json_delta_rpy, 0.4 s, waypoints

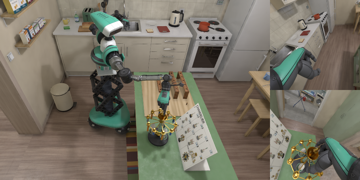R 276 -832 330, 13 -10 -99, -63 -78 -1, 58, tips 15 -3 124, 15 96 125, 6 43 74, -10 40 66, -22 39 60. L 328 405 380, 13 -23 -97, -87 -50 0, 16, tips 15 -25 124, 15 -69 126, 6 -43 74, -10 -40 66, -22 -39 59. Base. Camera -218 -1558 1278, 24 69 -68, 95 -29 4

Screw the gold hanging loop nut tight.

{"right": {"position": {"x": -7.1, "y": 21.6, "z": 0.9}, "rotation": {"roll": -0.1, "pitch": 0.0, "yaw": 0.0}, "thumb": {"thumb_x": 0.1, "thumb_y": 0.1, "thumb_z": 0.0}, "index": {"index_x": 0.1, "index_y": -0.7, "index_z": -0.1}, "middle": {"middle_x": -0.2, "middle_y": -0.1, "middle_z": -0.7}, "ring": {"ring_x": -0.1, "ring_y": 0.5, "ring_z": -0.5}, "little": {"little_x": 0.2, "little_y": 0.0, "little_z": 0.0}}, "left": {"position": {"x": -0.5, "y": 0.0, "z": 0.1}, "thumb": {"thumb_x": -0.3, "thumb_y": 0.6, "thumb_z": 0.0}, "index": {"index_x": -0.7, "index_y": 0.1, "index_z": -0.4}, "middle": {"middle_x": -0.1, "middle_y": -0.2, "middle_z": 0.3}, "ring": {"ring_x": 0.0, "ring_y": 0.1, "ring_z": 0.0}, "little": {"little_x": 0.2, "little_y": -0.2, "little_z": 0.1}}}
